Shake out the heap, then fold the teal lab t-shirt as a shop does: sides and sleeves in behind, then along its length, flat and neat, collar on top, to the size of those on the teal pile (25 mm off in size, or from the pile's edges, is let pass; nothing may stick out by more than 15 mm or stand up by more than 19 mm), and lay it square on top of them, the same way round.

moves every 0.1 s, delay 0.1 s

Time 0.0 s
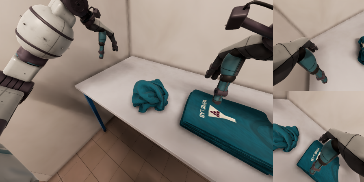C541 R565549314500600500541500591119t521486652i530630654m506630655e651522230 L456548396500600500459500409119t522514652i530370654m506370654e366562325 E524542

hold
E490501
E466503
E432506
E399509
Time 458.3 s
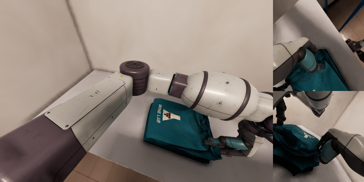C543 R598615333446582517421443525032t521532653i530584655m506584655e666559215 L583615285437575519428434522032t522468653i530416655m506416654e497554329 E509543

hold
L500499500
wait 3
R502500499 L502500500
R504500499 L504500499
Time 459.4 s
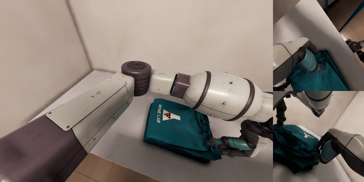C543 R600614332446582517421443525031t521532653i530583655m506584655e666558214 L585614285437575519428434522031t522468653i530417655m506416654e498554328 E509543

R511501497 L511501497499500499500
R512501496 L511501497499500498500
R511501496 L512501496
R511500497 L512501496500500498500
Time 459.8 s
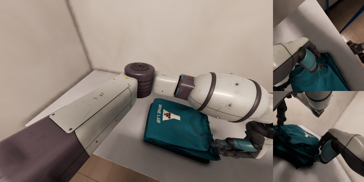C543 R605615331446582517421443525031t521532653i530583655m506584655e667558212 L590615283438577519427436523031t522468653i530417655m506417654e502555326 E509543

R512500497 L511501496
R512500496 L511500497500500498500
R511501496500500499500 L511499497499500498500
R511500496 L511499496499500498500
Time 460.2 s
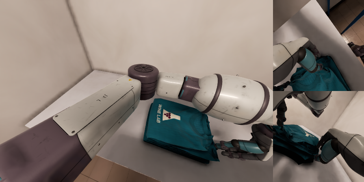C543 R609615329446582517422443525031t521532653i530583655m506584655e667557211 L595615282440578519426437523031t522468653i530417655m506417654e505556324 E509543

R511500497 L511500496499500498500
R511500497 L511500496500500497500
R512501497500500499500 L511500497500500497500e505498497
R512500496 L511500497e504497497
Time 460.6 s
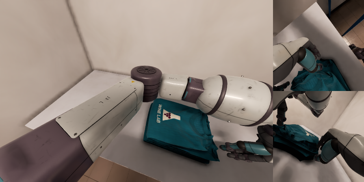C543 R614615328446583517421444525031t521532653i530583655m506584655e667556209 L599615280442580518424440524031t522468653i530417655m506417654e507556322 E509543

R510500496 L510500497499500498500
R509500497 L509500497499500498500
R507500498 L507500498
R505500499499500499500 L505500499500500499500
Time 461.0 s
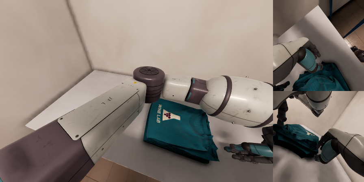C543 R618615327447583517421444524031t521532653i530583655m506584655e667555208 L604615279445582517422442524031t522468653i530417655m506417654e510556321 E509543

R503500499
hold
hold
hold
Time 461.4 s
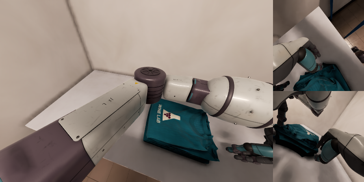C543 R620615326448584516420445525031t521532653i530583655m506584655e667554208 L605615279445582517421443524031t522468653i530417655m506417654e511556320 E509543

hold
hold
R499500500
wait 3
R502498499 L499494501499500499500
R503495497500500499500 L498486502499500497500
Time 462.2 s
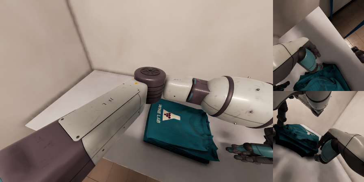C543 R620615326448584516420445525031t521532653i530583655m506584655e667554208 L605615279445582517421443524031t522468653i530417655m506417654e510556320 E509543

R505490495500500498500 L497478503499500495500
R506487494499500497500 L495472504499500495500e487487510
R508485493499500497500 L492469506498501494500e482473514
R509484492499500497500 L488470509497501493500e474469518
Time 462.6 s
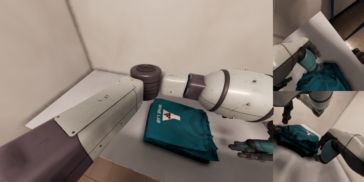C543 R622612324450585516419447525031t521532653i530583655m506584655e668552206 L604607280450585516418448525031t522468653i530417655m506417654e507554323 E509543

R509484491499501496500 L480478514497500491500e460471523
R506485490498501496500 L471487518496499490500e449483525
R502488488498502496500 L466491521496499489500e443497524
R498492486498503495500 L465492521496500489500e443519520
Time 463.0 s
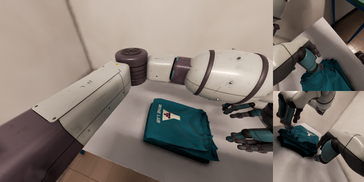C543 R626605321455588515416452527031t521532653i530583655m506584655e668546201 L597598285462591513413460527030t522467653i530417655m506417654e492542332 E509543

R497495485498504494500 L466493521496500490500e444526516
R497494484498505495500 L467493521496500490500
R497494484498505495500 L467492521496500490500
R497494484498504495500 L466493521496500490500
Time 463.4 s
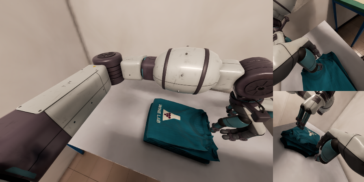C543 R625603315462591515415459533031t521532653i530583655m506584655e667539193 L584595293477597508408475529030t522467653i530417655m506417654e468550339 E509543

R497494485498504495500 L466495521496500490500
R496494485497504495500 L467497522496500490500e442518500
R495496484497504495500 L467501521496500490500
R493497484498504495500e495485481 L467504521497499490500
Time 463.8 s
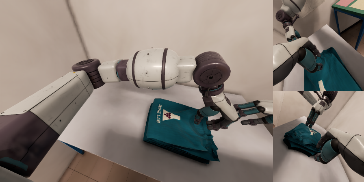C543 R624600308470594514414467540031t521532653i530583655m506584655e666531186 L570592302492600503405492530030t522467653i530417655m506417654e444558341 E509543

R491499483498504496500 L467506521497499490500
R489500482498504496500 L467506522496500490500
R489501482497504496500 L467505522496500489500e445521482
R488501482497504496500 L466507522496500489500
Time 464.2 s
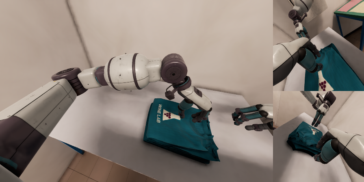C543 R621599301477597513415474546031t521532653i530583655m506584655e664524178 L557593310507600498405507530030t522467653i530417655m506417654e421568336 E509543

R488501482498505497500 L466507521497500490500
R488502482498505497500 L467507521497500490500
R490501484498504497500 L470506520497500491500
R491500486498503497500 L474506518497500492500
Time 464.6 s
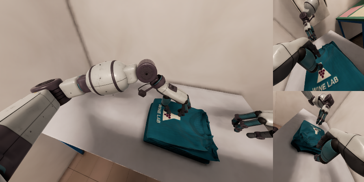C543 R616601293483598511417480552031t521532653i530583655m506584655e661516172 L544596319523597494407524529030t522467653i530417655m506417654e399577327 E509543

R493500489498502497500 L480505514497500493500
R495501492499502498500 L485503510498500495500
R497501496 L492502505
hold
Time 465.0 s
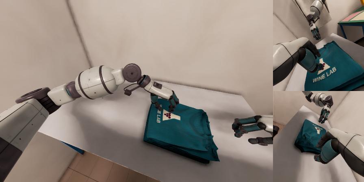C543 R613601289488599509418485556031t521532653i530583655m506584655e659511169 L535598325533594490410534528030t522467653i530417655m506417654e388583319 E509543

L501500500
hold
Li500499500
Lt518493500i501487501m500494502
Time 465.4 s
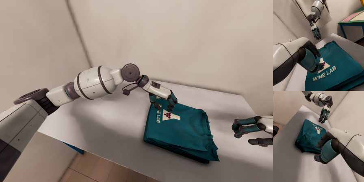C543 R613601288488599509419484556031t521532653i530583655m506584655e658511168 L535598325533594490410535528030t522467653i530417655m506417654e387583319 E509543

Lt548472491i503457498m500471506
Lt561448473i506428482m500431497
Lt546431454i506429471m500416481
Lt505428445i505453471m501434473
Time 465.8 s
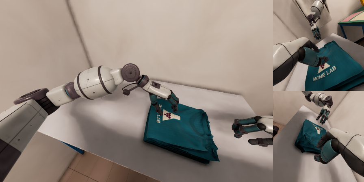C543 R613601288488599509419485556031t521532653i530583655m506584655e658511168 L535598325533594490410534528044t568443646i532374653m505385661e388583319 E509543

Li503477480m501466479
Lt484479485i501490490m501487489
Lt491494497i500494494m500490490
Ri500501500 Lt499499500
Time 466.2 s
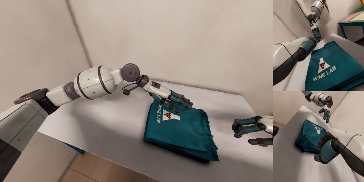C543 R613601288488599509419485556031t521532653i530583655m506584655e658511168 L535598325533594490410534528032t576374592i538325622m506318634e388583319 E509543

Rt518507500i501516501m500506502 Li500499499
Rt548529491i503544497m499532506 Lt498499500
Rt562552473i506575479m500571496
Rt546569453i506572468m501586478
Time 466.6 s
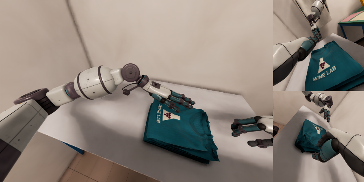C543 R613601288488599509419485556037t542540653i531601656m506594658e658511168 L535598325533594490410534528036t575373592i537323619m506311626e387583319 E509543

Rt505571445i505547470m501571466
Rt491546461i502520482
Rt485524480i501508491m500514486 Lt501500500
Rt492507496
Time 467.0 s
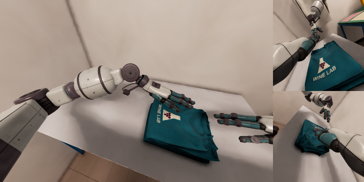C543 R613601288487599509419484556039t581620596i537674623m506686630e658511168 L535598325533594490410534528035t573372592i537323619m506311626e388583319 E509543

Rt494503499 Lt499500500e498495501
Rt497501501m500501499 Lt496499500e496484504
Lt496498500e493475506
Lt494497500e493471507
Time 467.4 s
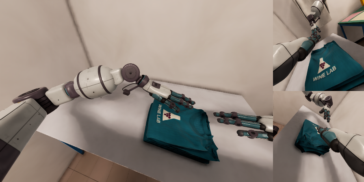C543 R613601288488599509419485556035t573628591i537677619m506689626e658511168 L535598325533594490410535528036t575373592i537323619m506311626e387580320 E509543

Lt498499500e493470506
L500500500t501500500e495469506
Le496470506
Lt501500500e496472505
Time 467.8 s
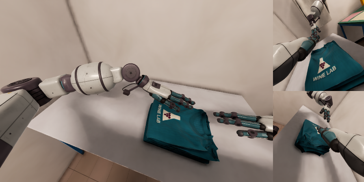C543 R613601288488599509419485556035t573628592i537677619m506690625e658511168 L535598325533594490410534528035t572372592i537323619m506311626e384568322 E509543

Lt497499500e498471505
Lt497499500e500470505
Lt501500500e499471504
Lt501500500e501471504
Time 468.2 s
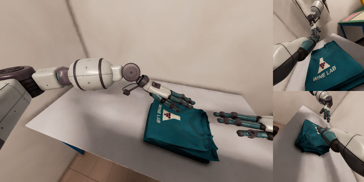C543 R613601288488599509419485556035t573628592i537677619m506690625e658511168 L535598325533594490410534528035t572372592i537323619m506311626e383556325 E509543

L500500500e501477503
Lt501500500e502488502
Lt501500500
hold
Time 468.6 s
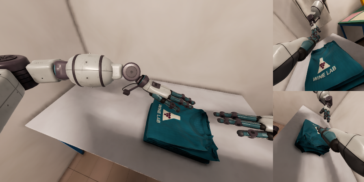C543 R613601288488599509419485556035t573628592i537677619m506690625e658511168 L535598325533594490410535528035t574372592i537323619m506311626e383547326 E509543

hold
R497502498 L499505499t499500500
R494505496501501499500 L499511499500500499500t498499500
R491509494501502498500 L499518499499500498500
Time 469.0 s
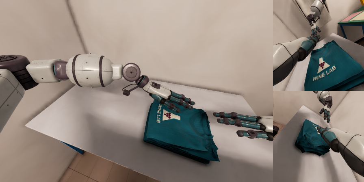C543 R612601288488599509419485556035t573628592i537677619m506690625e658511168 L535599325533594490410535528036t574373592i537323619m506311626e383547326 E509543

R488511493502502497500 L498523499499500497500
R485514492502503497500 L498527498499500497500t499500500e496520495
R483515491503503497500 L498530498499500497500t501500500e497520495
R483516490503503497500 L498531498t499500500
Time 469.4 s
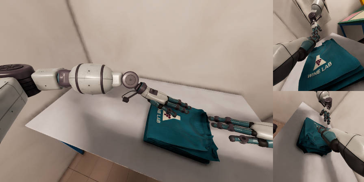C543 R607606285492599512420486559035t573628592i537677619m506690625e657508167 L534609324537592489412538528035t573372592i537323619m506311626e382555324 E509543

R483516490503503497500 L497532498499500498500
R483516490502503497500 L498531498499500497500
R484516490502503497500 L498532498499500497500e497527491
R485514491502502498500 L498529498499500497500e498523492
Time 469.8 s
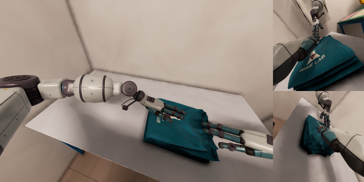C543 R600613281497599516422488562035t573628592i537677619m506690625e656504168 L533622324540591487413542527035t572372592i537323619m506311626e381565321 E509543

R486512492503502498500 L498526498500500497500e498520492
R489510493 L498521498
R492507495501501499500 L499514500500499499500
R496504498 L499507500
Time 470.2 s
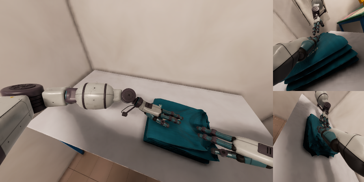C543 R595618278500598519424488564035t573628592i537677619m506690625e656499172 L533632323543589487415545527035t572372592i537323619m506311626e381574318 E509543

hold
R500500500 L500500500
hold
hold
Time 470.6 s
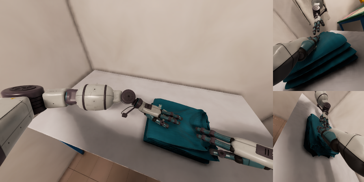C543 R595619278500598519424488564035t573628592i537677619m506690625e656498174 L533633323543589487415545526035t572372592i537323619m506311626e380576318 E509543

L500501500
L500503500
L500504500
L500504500
L500503500
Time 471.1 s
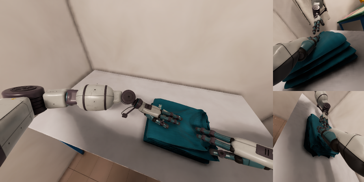C543 R595619278500598519424488564035t573628592i537677619m506690625e656498174 L533635323543589487415545526035t572372592i537323619m506311626e380576317 E509543

L500503500
L500503500
L500504500
L500504500
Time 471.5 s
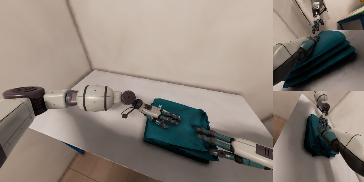C543 R595619278500598519424488564035t573628592i537677619m506690625e656498174 L533636323543589487415545526035t572372592i537323619m506311626e381577317 E509543

L500504500
L500504500
L500504500
L500504500
